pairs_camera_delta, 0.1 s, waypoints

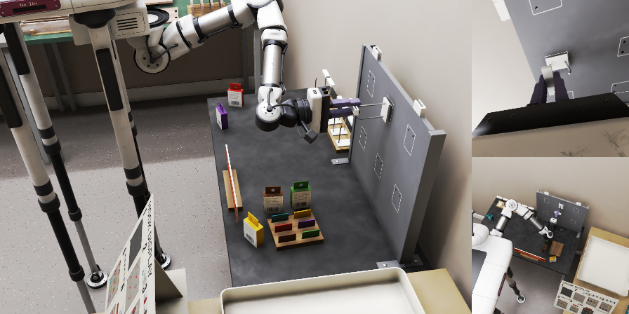R 303 -129 1233, 99 -11 6, 5 78 62, 15. Base. Camera 1769, -5 -78 -62

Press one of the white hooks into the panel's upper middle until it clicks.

position x=+3 y=+0 z=+0 rotation rx=-0.2 ry=-0.2 rz=+0.4 grip=-15 | base forward=+0 left=+0 turn_left=+0.0
